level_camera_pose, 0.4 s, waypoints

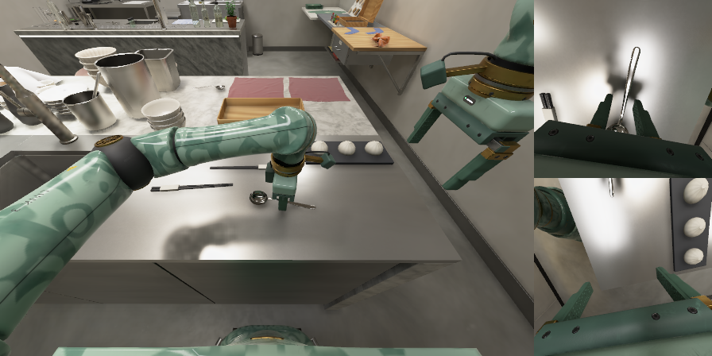R 301 226 247, -1 100 1, 1 -1 100, 110. L 43 397 274, 1 100 0, -17 0 -99, 36. Base. Head 0 49. Camera 416, 0 75 66, 100 0 0
R575557312499600501501499600110 L511599318501600500483500401036 B500500500 E500500

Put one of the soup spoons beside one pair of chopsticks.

L511601319500600501483501401036
